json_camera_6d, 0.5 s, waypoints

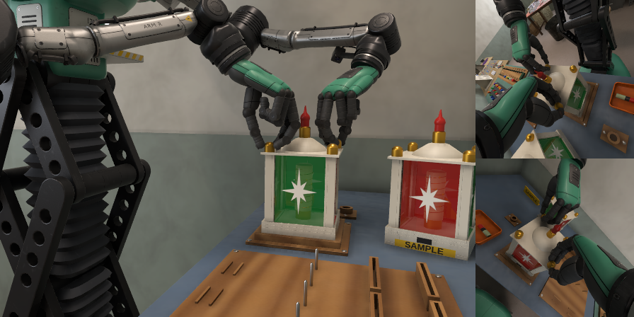R 53 -29 648, -1 99 14, 99 2 -11, 13, tips 11 33 124, 24 60 125, 6 62 125, -9 41 57, -22 41 51. L 185 -37 713, 1 99 13, 85 -7 52, 14, tips 19 -32 124, 24 -61 125, 6 -60 125, -9 -41 57, -22 -40 52. Base. Camera 1028, 0 -99 -13
{"right": {"position": [0.053, -0.029, 0.648], "rotation": [0.115, -0.133, 0.984, 0.993, 0.021, -0.113], "gripper": 0.013, "thumb": [0.011, 0.033, 0.124], "index": [0.024, 0.060, 0.125], "middle": [0.006, 0.062, 0.125], "ring": [-0.009, 0.041, 0.057], "little": [-0.022, 0.041, 0.051]}, "left": {"position": [0.185, -0.037, 0.713], "rotation": [-0.525, -0.106, 0.845, 0.851, -0.074, 0.520], "gripper": 0.014, "thumb": [0.019, -0.032, 0.124], "index": [0.024, -0.061, 0.125], "middle": [0.006, -0.060, 0.125], "ring": [-0.009, -0.041, 0.057], "little": [-0.022, -0.040, 0.052]}, "base": [0.000, 0.000, 0.000]}

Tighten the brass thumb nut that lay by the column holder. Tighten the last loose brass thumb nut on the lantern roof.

{"right": {"position": [0.053, -0.029, 0.647], "rotation": [-0.615, -0.105, 0.782, 0.789, -0.076, 0.610], "gripper": 0.004, "thumb": [0.016, 0.042, 0.122], "index": [0.023, 0.057, 0.124], "middle": [0.006, 0.057, 0.124], "ring": [-0.010, 0.040, 0.065], "little": [-0.021, 0.039, 0.058]}, "left": {"position": [0.184, -0.038, 0.714], "rotation": [-0.970, -0.023, 0.240, 0.241, -0.126, 0.962], "gripper": 0.000, "thumb": [0.017, -0.053, 0.116], "index": [0.022, -0.050, 0.122], "middle": [0.006, -0.051, 0.120], "ring": [-0.010, -0.040, 0.062], "little": [-0.021, -0.039, 0.056]}, "base": [0.000, 0.000, 0.000]}
